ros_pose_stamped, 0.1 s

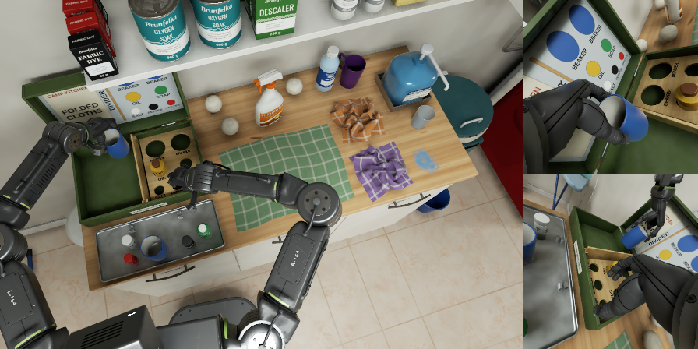R 508 -56 1056, 1 0 -100, 62 79 1, 56, tips 13 5 105, 20 74 105, 5 74 105, -8 34 56, -18 33 50. L 699 149 1080, -1 0 -100, -88 47 1, 63, tips 13 -1 105, 19 -79 107, 5 -74 106, -9 -36 47, -18 -35 42. Base. Camera 117 -214 2077, 36 -7 -93, -17 -98 1
right_pose: {position: {x: 0.5077, y: -0.0563, z: 1.0559}, orientation: {x: 0.326, y: 0.945, z: 0.003, w: 0.005}}
right_gripper: {position: 0.0561}
right_thumb: {thumb_x: 0.0129, thumb_y: 0.0049, thumb_z: 0.1048}
right_index: {index_x: 0.0198, index_y: 0.0737, index_z: 0.1055}
right_middle: {middle_x: 0.0054, middle_y: 0.0735, middle_z: 0.1052}
right_ring: {ring_x: -0.0083, ring_y: 0.0336, ring_z: 0.0559}
right_little: {little_x: -0.0180, little_y: 0.0329, little_z: 0.0498}
left_pose: {position: {x: 0.6991, y: 0.1486, z: 1.0804}, orientation: {x: 0.513, y: -0.859, z: -0.003, w: 0.004}}
left_gripper: {position: 0.0631}
left_thumb: {thumb_x: 0.0127, thumb_y: -0.0012, thumb_z: 0.1055}
left_index: {index_x: 0.0190, index_y: -0.0794, index_z: 0.1071}
left_middle: {middle_x: 0.0047, middle_y: -0.0743, middle_z: 0.1060}
left_ring: {ring_x: -0.0086, ring_y: -0.0357, ring_z: 0.0469}
left_little: {little_x: -0.0182, little_y: -0.0347, little_z: 0.0425}
base: {forward: 0.0000, left: 0.0000, turn_left: 0.000}

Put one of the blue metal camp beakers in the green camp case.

right_pose: {position: {x: 0.4638, y: -0.0706, z: 1.0528}, orientation: {x: 0.282, y: 0.959, z: 0.004, w: -0.001}}
right_gripper: {position: 0.0560}
right_thumb: {thumb_x: 0.0130, thumb_y: 0.0046, thumb_z: 0.1048}
right_index: {index_x: 0.0198, index_y: 0.0742, index_z: 0.1055}
right_middle: {middle_x: 0.0054, middle_y: 0.0738, middle_z: 0.1056}
right_ring: {ring_x: -0.0085, ring_y: 0.0337, ring_z: 0.0551}
right_little: {little_x: -0.0178, little_y: 0.0329, little_z: 0.0498}
left_pose: {position: {x: 0.7128, y: 0.0927, z: 1.0786}, orientation: {x: 0.538, y: -0.843, z: -0.002, w: -0.002}}
left_gripper: {position: 0.0486}
left_thumb: {thumb_x: 0.0127, thumb_y: -0.0201, thumb_z: 0.1057}
left_index: {index_x: 0.0182, index_y: -0.0744, index_z: 0.1079}
left_middle: {middle_x: 0.0049, middle_y: -0.0598, middle_z: 0.1032}
left_ring: {ring_x: -0.0088, ring_y: -0.0359, ring_z: 0.0466}
left_little: {little_x: -0.0179, little_y: -0.0347, little_z: 0.0425}
base: {forward: 0.0000, left: -0.0002, turn_left: 0.000}
